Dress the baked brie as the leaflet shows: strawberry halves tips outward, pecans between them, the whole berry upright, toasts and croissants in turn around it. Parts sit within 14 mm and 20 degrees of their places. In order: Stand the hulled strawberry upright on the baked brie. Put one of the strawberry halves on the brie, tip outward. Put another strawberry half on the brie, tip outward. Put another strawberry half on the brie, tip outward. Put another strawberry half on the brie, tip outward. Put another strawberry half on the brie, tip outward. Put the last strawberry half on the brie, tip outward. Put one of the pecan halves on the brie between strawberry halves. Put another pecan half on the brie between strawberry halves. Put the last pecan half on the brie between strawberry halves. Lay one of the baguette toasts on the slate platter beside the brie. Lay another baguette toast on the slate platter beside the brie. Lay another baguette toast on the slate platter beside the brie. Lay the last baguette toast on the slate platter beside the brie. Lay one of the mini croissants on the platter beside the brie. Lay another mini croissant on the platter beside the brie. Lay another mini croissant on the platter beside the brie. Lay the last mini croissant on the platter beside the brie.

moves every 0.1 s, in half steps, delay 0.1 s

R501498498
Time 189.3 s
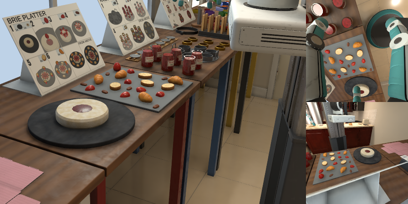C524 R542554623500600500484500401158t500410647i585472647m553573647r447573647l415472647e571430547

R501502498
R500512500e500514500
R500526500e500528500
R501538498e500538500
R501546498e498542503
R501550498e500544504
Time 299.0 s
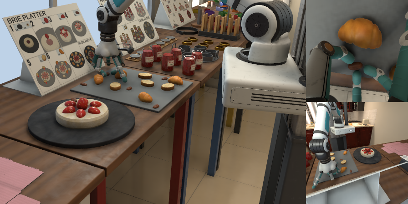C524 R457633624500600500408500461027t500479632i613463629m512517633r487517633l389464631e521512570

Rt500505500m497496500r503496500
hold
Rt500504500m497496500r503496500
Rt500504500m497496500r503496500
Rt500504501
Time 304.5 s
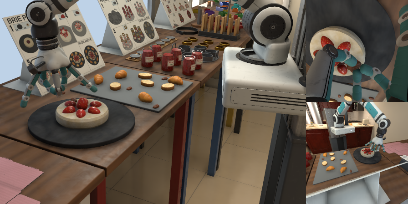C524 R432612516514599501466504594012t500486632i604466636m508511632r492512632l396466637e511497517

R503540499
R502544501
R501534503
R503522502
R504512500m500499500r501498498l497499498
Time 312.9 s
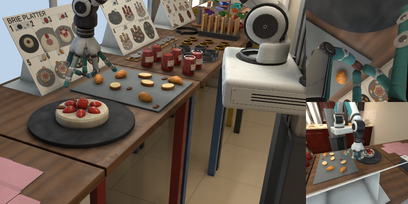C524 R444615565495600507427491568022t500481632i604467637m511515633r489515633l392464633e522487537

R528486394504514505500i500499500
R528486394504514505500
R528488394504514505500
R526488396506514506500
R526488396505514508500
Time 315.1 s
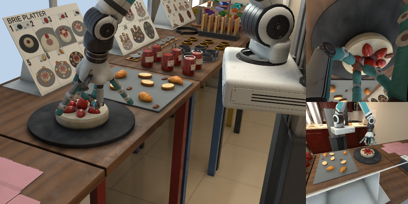C524 R459611503486597521455475586022t500481632i604466637m511515633r489515633l392464633e535476507

R501540503
R501544503
R502536501
R504524500
R503512502t500501500i500501500r501498499
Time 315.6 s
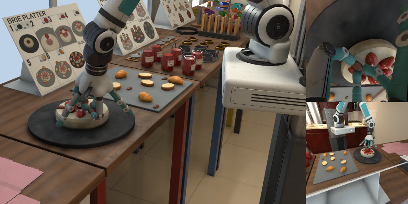C524 R459621503486597521455475586022t500481632i604466637m511515633r489515633l392464633e530480505

R503504502i500501500r500499500
Rt500499500i500499500m500501500r500501500
R502498501i500499500m501501500
Rt500498500r499501500
Rt500496500i503499498m502503500r497503500l498500499
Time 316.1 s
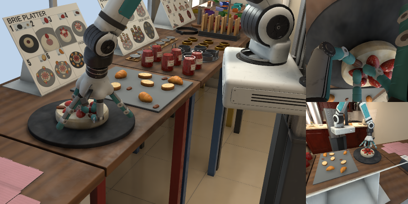C524 R459622503486597521455475586023t500480633i604465636m512516633r489516633l392464633e529481505

Ri506499495l497499497
Ri507499494l496499497
Ri506499495m501501500
Rr500501500l497499497
hold
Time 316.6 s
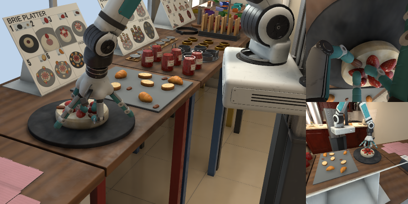C524 R459622503486597521455475586030t500477633i611464630m513519633r486518633l389464631e529481505

hold
R503480502t500504500m498497500r502497500l499500499
R506460506500498500500t500502499i499500501m499499499r501498499l501500500
R524448522497494498500i497501502m499499499r501498499l504501503
R546448544494492494500t500502500i500500499m499498500r501498500l499500499
R564464560493492493500t500501500i499500500m499499500r501499500l499500500
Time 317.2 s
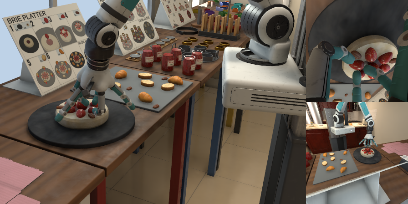C524 R460615504486597520453476585026t500479632i611464630m513517632r487517632l389464631e534477507

R573482568493492493500i498501502l501501502
R577496573493492493500t500499500i502499499l499500499
R577502573494492491500t500501500i500500501m499499500r501499500l501500501
R578506571494492491500t500501501i502499498l498499498
R578506571493492493500t500501500l498499498
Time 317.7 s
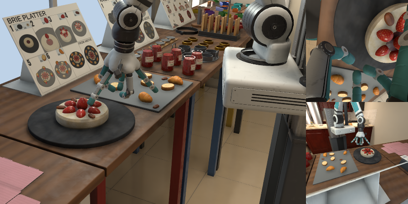C524 R479611522491599512445485582024t500480632i612463630m512516632r488516632l390464632e548469517

R578506571493492493500i501500499l498499498
R578506571493490493500i504499497
R573510568493490493500r500501500
R566512564494492494500i502499498
R550516549494492494500
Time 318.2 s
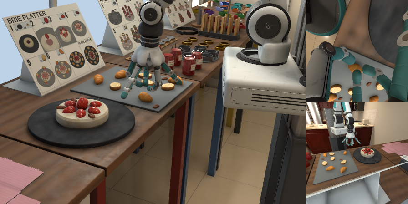C524 R499613540496600504438494578022t500481632i612464630m511515632r489515632l387463629e556466525

R534516532494492494500
R518512516496494495500
hold
hold
hold
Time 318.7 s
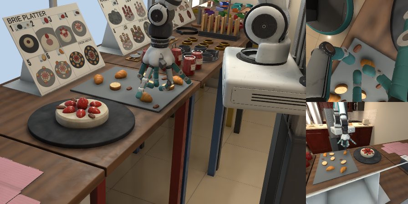C524 R507616548500600500433500575022t500481632i613463629m511515632r489516632l387463629e556466529

R503514499500498500500t500497500m502502500r498502500
R503534499500496500500
R502552501500496500500
R502558501500496500500
R502554501
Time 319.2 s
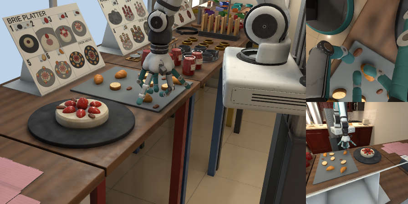C524 R507623548500600500432500573027t500478632i613463629m513517632r487518632l387463629e549469531

R502542501
R502526501
R502516501
hold
hold
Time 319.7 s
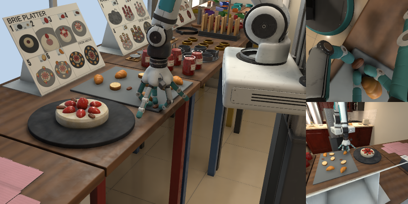C524 R507633548500600500431500572028t500478632i613463629m513517632r487518632l387463629e539475536

R503500499t500500501m500501501r500500501
Rt500503501m498498501r502498501
Rt500505501m497497501r502497501
Rm497496500r503496500
Rt500505500m497496500r503496500
Rt500505500m497496500r503496500
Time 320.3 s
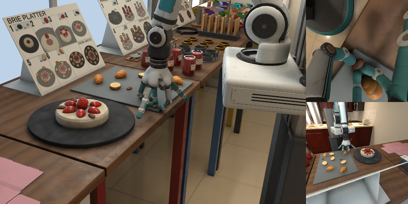C524 R507633548500600500431500572019t500483632i613463629m510514632r490514632l387463629e539475536

Rt500505500m497496500r503496500
Rt500499500m501500500r500500501
Rt500500499i499501501m500499499r501499499l501501501
Ri497501503l503501502
Rt500503499i497501503m499499499l503501503
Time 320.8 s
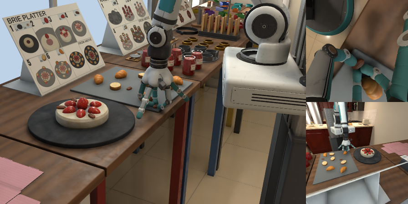C524 R507633548500600500431500572014t500485632i612464630m509512632r491512632l388464630e539475536

Ri496501503l505502504
Rt500502499r501499499l506502505
Rl504501503
R502490501500498500500i496501503r501498499l503501502
R502470501499498502500
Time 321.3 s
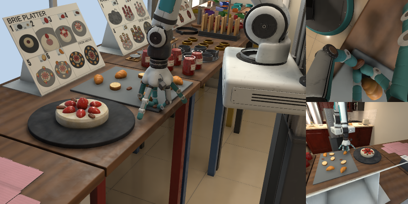C524 R507633548500600500431500572013t500486632i607465634m509512632r491512632l395466635e539475536

R491448496496498502500
R470430491492496505500
R446430484490494505500
R426442479490494505500
R412460474490494505500
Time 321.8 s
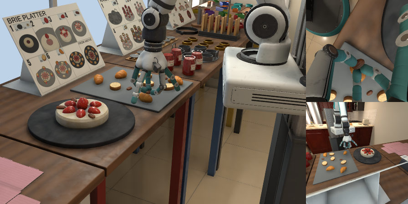C524 R499618545497600494428502569013t500486632i604466636m508512632r491512632l396466636e549469531

R404472472490494505500
R401478472490494505500
R401480472488494507500
R407484471488494507500
R412486474490494508500
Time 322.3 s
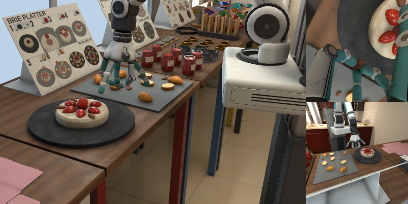C524 R472612537493599485424505565013t500486632i604466636m508512632r491512632l396466636e542472529

R424494477490494508500
R446502484490494508500
R468506491491496506500
R488502497495498504500
hold
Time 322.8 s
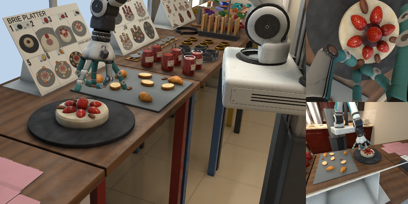C524 R457612532489597477421506561013t500486632i604466636m508512632r491512632l396466636e533477530

R503498502
hold
hold
R502520504
R502540504
R501544503
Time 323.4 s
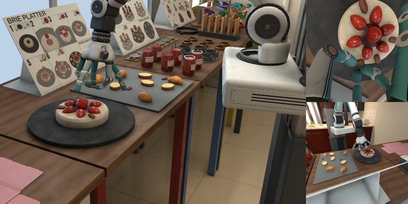C524 R457613532489597477421505561013t500486632i604466636m508512632r491512632l396466636e532478530

R502536501
R504524500
R503512502t500501500m499499500
R502504501r500499500
Rt500499500m500501500r500501500
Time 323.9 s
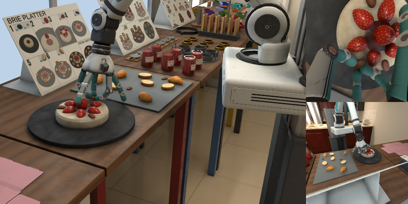C524 R457622532489597477421505561013t500486632i604466636m508512632r491512632l396466636e527482532

Rm501501500
Rr499501500
Rt500498500m501501500r499501500
Rt500496500i502499498m502503500r497503500l497499498
Rt500496500i505498496m502503500l494498496
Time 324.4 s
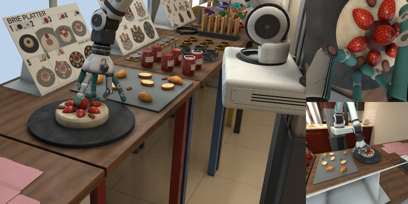C524 R457622532489597477421505561015t500485632i604466636m509513633r491513633l396466636e526482532

Rt500497500i507498494l493498495
Ri506499495m501501500l495498496
Ri504499496l497499497
Ri503499498
hold
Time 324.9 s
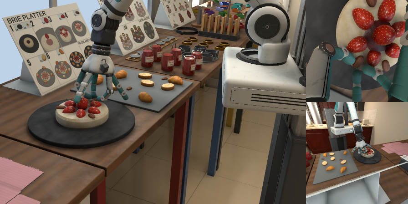C524 R457622532489597477421505561023t500481632i611464631m511516633r488516633l389464631e526482532

hold
R503478502500498500500
R507458507502494501500
R522446528505482503500
R539448554509470504500t500498500m501502500r499502500
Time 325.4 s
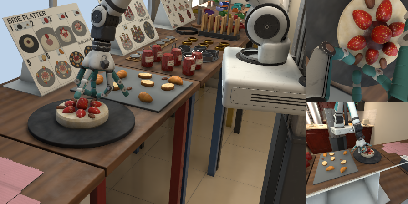C524 R457618533489597477420505559023t500481632i613463629m511516633r488516633l388464630e529480531

R552464574509466504500t500495500m503504500r497504500
R559482586509464504500t500495500m504505500r497504500
R564496589509464504500t500496500r498503500
R564502589511464502500
R563504588511466502500
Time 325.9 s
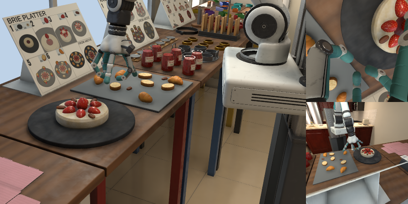C524 R470610552491598482405497532033t500475632i613463629m514520632r486519633l388463629e540474536

R563502588509466501500
R564502589509464501500
R563504590511464502500
R561504589511464502500
R563502588510464499500
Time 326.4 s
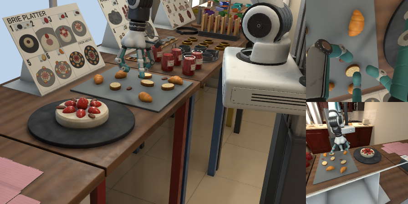C524 R487611576493599487400493499035t500475632i613463629m515521633r485520633l388463629e546473544

R563502588510464499500
R563504588510464499500
R563504588508464498500
R563506588508464498500
R559506586508466498500
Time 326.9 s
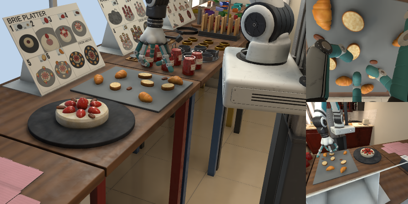C524 R503612600497600493406494466035t500475632i613463629m515521633r485520633l388463629e551475553

R555510578508464498500
R543514559509464497500
R528516537509468497500
R513510518506480499500
R504502505503492499500
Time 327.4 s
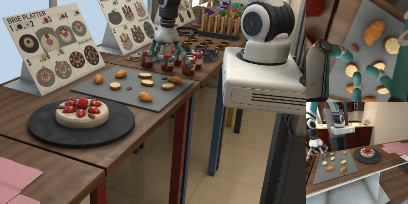C524 R516616618500600499422499437035t500475632i613463629m515521633r485520633l388463629e554478561

hold
hold
hold
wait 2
R502500497
hold
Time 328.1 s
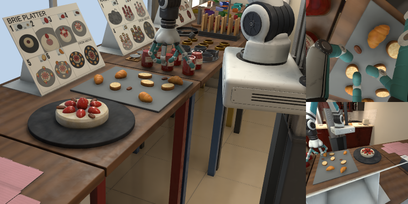C524 R516616619500600500424500435035t500475632i613463629m515521633r485520633l388463629e554478561

R501498498
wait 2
R501516498500502500500
R501534498
R501550498500502500500
R498558499500502500500
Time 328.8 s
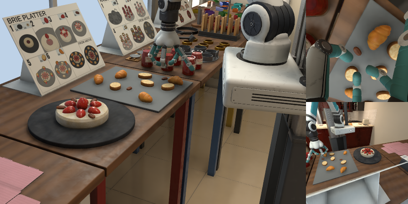C524 R516620618500600500424500435035t500475632i613463629m515521633r485520633l388463629e552480563

R501554498
R502542497
R502526497
R501516498
hold
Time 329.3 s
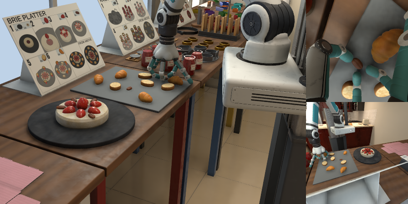C524 R516633618500600500423500436035t500475632i613463629m515521633r485520633l388463629e548486570

hold
Rt500502501m499499501r500499501
Rt500505501m497496501r502496501
hold
Rt500505500m497496500r503496500
Rt500505500m497496500r503496500
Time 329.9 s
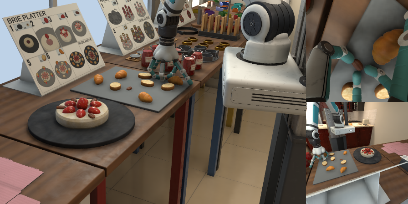C524 R516633618500600500423500436027t500479633i613463629m513518633r487517633l388463629e548487570

Rm497496500r503496500
Rt500499500m499500500r501500500
Rt500501498i499501501m499499498r501499498l502501502
Ri497501503l505501504
Ri496502504m499499499r501499499l506502505
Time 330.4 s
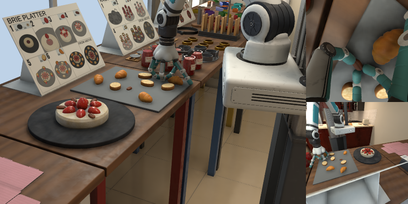C524 R516633618500600500423500436022t500481633i612463629m511515633r489515633l388464630e548487570

Ri496501504l506502505
hold
hold
R501480498500502500500
R502458494501504503500
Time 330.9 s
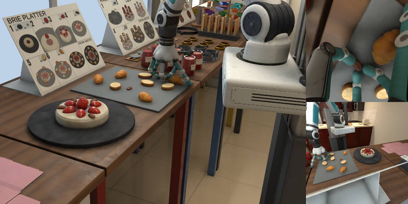C524 R516633618500600500423500436022t500482632i609465633m511516632r489515632l395466636e548487570

R492436478500506504500t500501500l501500501
R483428456500510504500
R469438433500512504500
R460456415498512506500
R455474407497512508500
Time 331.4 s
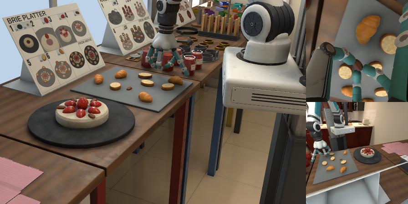C524 R512619610497600500419497442022t500482632i608465634m511515632r489515632l396466637e552477558

R453484406497512508500
R455488404498512506500
R455490404498512506500
R454490404497512508500
R454490404496512507500
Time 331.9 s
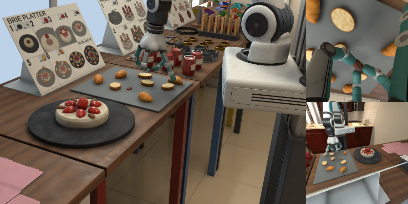C524 R499614584491600500413492452022t500482632i608465634m511515632r489515632l396466637e552471544

R453490406496512507500
R453490406496512507500
R453490406497512508500
R454490404497512508500
R454490404496512507500
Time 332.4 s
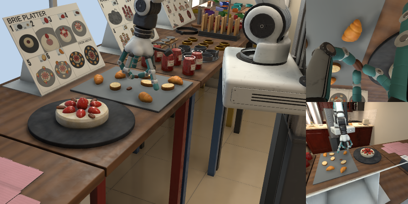C524 R486612559485599500408486462022t500482632i608465634m511515632r489515632l396466637e551468533

R453488406496510507500
R453490406496510507500
R453490406495512508500
R456494410495512508500
R459498419496512507500
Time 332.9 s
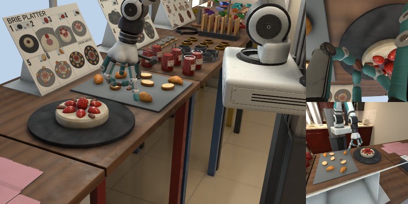C524 R474610533479598499406480473022t500482632i608465634m511515632r489515632l396466637e549468524

R467504436496512507500
R480510457496510507500
R491508480
R498502496
R502498501497500501500
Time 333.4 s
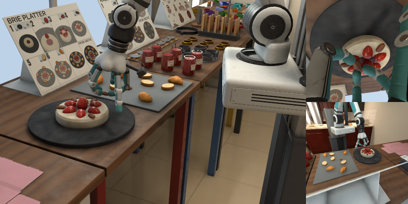C524 R466611518475597499405475482022t500482632i608465634m511515632r489515632l396466637e545470519

hold
hold
hold
hold
R502498504
R504498505
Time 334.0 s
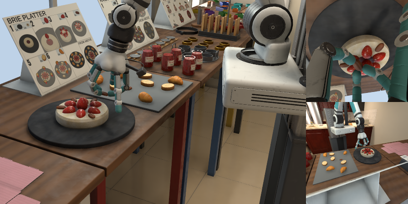C524 R466611518474597498405474483022t500482632i608465634m511515632r489515632l396466637e544470519

hold
hold
hold
R503520502
R503542502
R502544501
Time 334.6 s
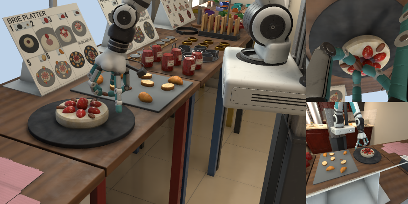C524 R466613518474597498405474483022t500482632i608465634m511515632r489515632l396466637e543471519

R502534501
R502522501
R502512501t500501499m500499500l499500499
R503506502m500499500r500499500l499500500
Rt500499500m500501500r500501500
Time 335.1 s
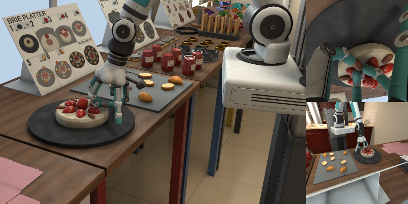C524 R466621518475597498405475483022t500482632i608465634m511515632r489515632l396466637e536474519

Rm500501500r499501500
Rt500498500m501501500l501500501
Rt500497500i501500499m502502500r498502500l499499499
Rt500496500i503499497m502503500r498503500l496499496
Ri504499496
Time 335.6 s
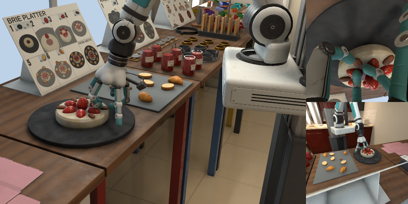C524 R466622518475597498405475483025t500480632i608465634m512516633r488516633l395466636e536475519

hold
Ri503499498l496499497
hold
R502498501l495498496
hold
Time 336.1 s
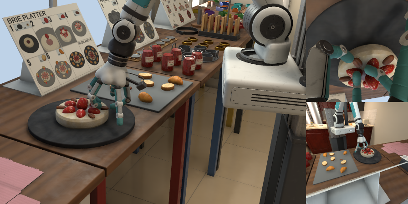C524 R466622518474597498405474483031t500477632i612463629m514519633r486519633l393466635e536474519

Rl496499496
hold
R502496501l496499496
R502480501500502500500
R502464504500506500500l496499496
R503460509497518498500
R505464518492530497500t500498500m501502500r499502500
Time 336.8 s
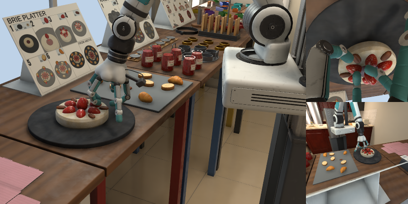C524 R466618518474597498405475484031t500477632i612463629m514519633r486519633l391465633e539473519

R508470529491534496500
R511476538492534495500
R511482543492534495500
R511488545492534495500l494498494
R512494548493534496500
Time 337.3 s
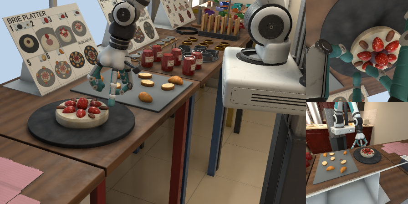C524 R468611526478597498404478515035t500475633i612463629m515521633r485521633l392465633e545470522

R514496549493536496500l496498496
R514498549494536494500l496498496
R512498548494534494500
R513500546494534494500
R513502546495536497500
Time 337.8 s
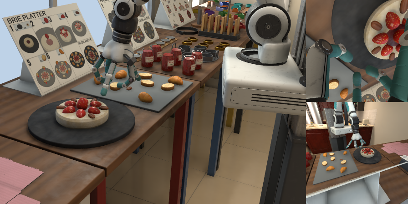C524 R471610538482598498413485547035t500475632i612463629m515521633r485521633l389464631e545470526

R513502546495534497500
R512502548496534495500
R512500548496536495500
R513500546496536495500
R513500546496534495500l499500499
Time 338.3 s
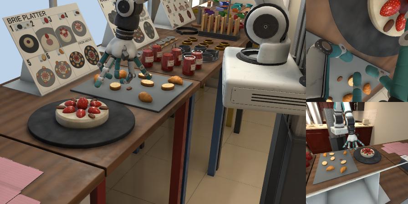C524 R473611551486599499432491573035t500475632i612463629m515521633r485521633l388463630e544471531

R512502548496534495500
R513502546496536495500
R513502546498536496500
R513502546498534496500
R513502546498534496500
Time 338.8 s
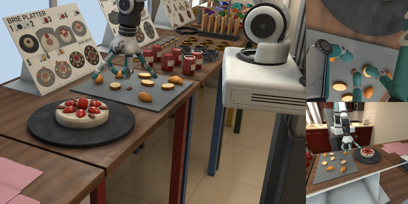C524 R476612564490599499460497592035t500475632i612463629m515521633r485521633l389464631e543472536

R510502547499536494500
R511502545499536494500
R511504545498536496500
R512504544498536496500
R510504540500534496500
